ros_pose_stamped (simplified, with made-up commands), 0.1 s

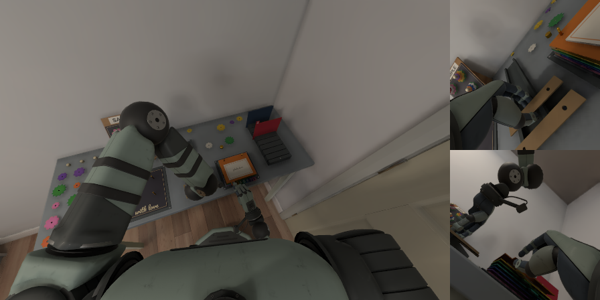R 344 -71 48, 89 40 -23, 24 3 97, 2, tips 13 29 104, 13 50 105, 6 37 54, -8 36 48. L 389 87 21, 0 0 -100, -95 -30 0, 18, tips 13 -24 105, 20 -54 105, 6 -54 105, -9 -34 54. Base. Head -6 57. Camera 122 -8 684, 53 -5 -84, -10 -99 0
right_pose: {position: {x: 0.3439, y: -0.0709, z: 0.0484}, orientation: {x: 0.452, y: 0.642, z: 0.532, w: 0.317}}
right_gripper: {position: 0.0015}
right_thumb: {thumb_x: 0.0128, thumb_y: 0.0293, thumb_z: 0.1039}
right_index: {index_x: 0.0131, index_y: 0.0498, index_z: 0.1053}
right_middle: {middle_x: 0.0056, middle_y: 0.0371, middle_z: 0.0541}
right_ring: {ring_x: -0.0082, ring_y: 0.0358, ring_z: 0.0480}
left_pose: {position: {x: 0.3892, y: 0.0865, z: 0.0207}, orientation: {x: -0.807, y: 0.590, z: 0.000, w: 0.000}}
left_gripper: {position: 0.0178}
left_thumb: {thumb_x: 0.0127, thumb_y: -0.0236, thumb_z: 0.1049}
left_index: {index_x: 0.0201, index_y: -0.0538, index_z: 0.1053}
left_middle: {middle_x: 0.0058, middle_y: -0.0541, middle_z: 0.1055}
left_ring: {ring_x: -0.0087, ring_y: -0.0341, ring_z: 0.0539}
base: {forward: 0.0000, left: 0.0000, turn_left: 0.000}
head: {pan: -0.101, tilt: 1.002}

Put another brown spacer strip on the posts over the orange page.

right_pose: {position: {x: 0.3290, y: -0.0747, z: 0.0601}, orientation: {x: 0.466, y: 0.654, z: 0.515, w: 0.300}}
right_gripper: {position: 0.0046}
right_thumb: {thumb_x: 0.0129, thumb_y: 0.0269, thumb_z: 0.1040}
right_index: {index_x: 0.0127, index_y: 0.0524, index_z: 0.1054}
right_middle: {middle_x: 0.0056, middle_y: 0.0365, middle_z: 0.0597}
right_ring: {ring_x: -0.0082, ring_y: 0.0343, ring_z: 0.0536}
left_pose: {position: {x: 0.3891, y: 0.0864, z: 0.0356}, orientation: {x: -0.807, y: 0.590, z: -0.001, w: 0.000}}
left_gripper: {position: 0.0031}
left_thumb: {thumb_x: 0.0128, thumb_y: -0.0271, thumb_z: 0.1040}
left_index: {index_x: 0.0199, index_y: -0.0523, index_z: 0.1048}
left_middle: {middle_x: 0.0057, middle_y: -0.0526, middle_z: 0.1049}
left_ring: {ring_x: -0.0087, ring_y: -0.0340, ring_z: 0.0522}
